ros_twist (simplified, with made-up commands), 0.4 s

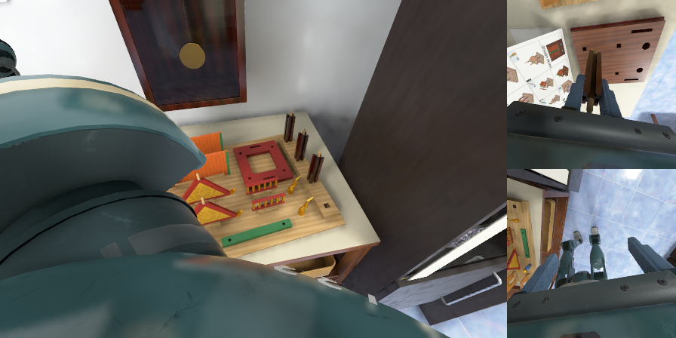R 383 -167 454, 0 0 -100, 0 -100 0, 110. L -22 662 266, -18 18 -97, -70 -71 0, 24. Base. Head 49 49. Camera 82 58 630, 44 50 -75, 75 -66 0

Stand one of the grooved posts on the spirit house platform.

right_twist: {linear: {x: 0.000, y: 0.000, z: 0.000}, angular: {x: 0.00, y: 0.00, z: 0.00}}
right_gripper: {position: 0.110}
left_twist: {linear: {x: -0.189, y: 0.163, z: -0.093}, angular: {x: 0.00, y: 0.00, z: 0.45}}
left_gripper: {position: 0.000}
cmd_vel: {linear: {x: 0.000, y: 0.000}, angular: {z: 0.000}}
head: {pan: 0.00, tilt: 0.00}
